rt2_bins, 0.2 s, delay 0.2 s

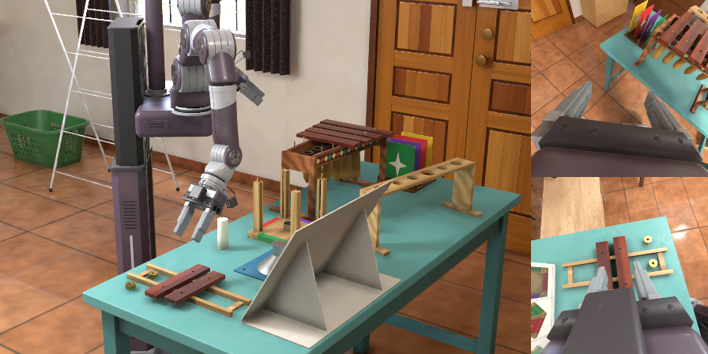R 62 -629 137, -43 -51 -74, -78 63 2, 48. L 266 296 260, 75 -9 -65, -9 -99 4, 94. Base. Camera 181 -2515 926, 4 95 -32, 100 -4 0

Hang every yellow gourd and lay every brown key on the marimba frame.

0 128 128 122 128 128 128 124 128 128 128 128 128 128 0 128 128 128
